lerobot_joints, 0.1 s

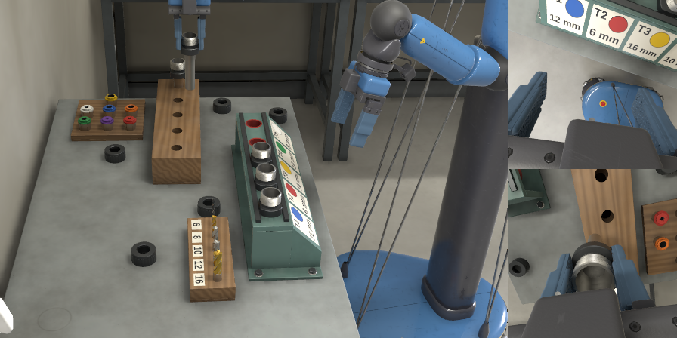R joints -1 32 79 10 -109 -76, 622 -168 251, 3 17 -99, 99 -17 0, 42. L joints 10 -13 135 0 -106 -10, 382 268 243, 28 5 -96, 0 -100 -5, 94. Torso joints 837. Base. Camera 886 1424 947, -22 -81 -54, -97 24 4
{"right_j1.pos": -1.2, "right_j2.pos": 32.0, "right_j3.pos": 79.1, "right_j4.pos": 10.1, "right_j5.pos": -108.7, "right_j6.pos": -75.7, "right_grip.pos": 44, "left_j1.pos": 10.1, "left_j2.pos": -13.1, "left_j3.pos": 135.4, "left_j4.pos": 0.1, "left_j5.pos": -105.7, "left_j6.pos": -10.3, "left_grip.pos": 100, "t1.pos": 836.5, "forward.pos": 0.0, "left.pos": 0.0, "turn_left.pos": 0.0}

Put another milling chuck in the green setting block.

{"right_j1.pos": -6.7, "right_j2.pos": 29.5, "right_j3.pos": 84.6, "right_j4.pos": 10.1, "right_j5.pos": -110.8, "right_j6.pos": -69.8, "right_grip.pos": 32, "left_j1.pos": 10.2, "left_j2.pos": -13.3, "left_j3.pos": 135.5, "left_j4.pos": 0.1, "left_j5.pos": -105.7, "left_j6.pos": -10.3, "left_grip.pos": 100, "t1.pos": 836.8, "forward.pos": 0.0, "left.pos": 0.0, "turn_left.pos": 0.0}
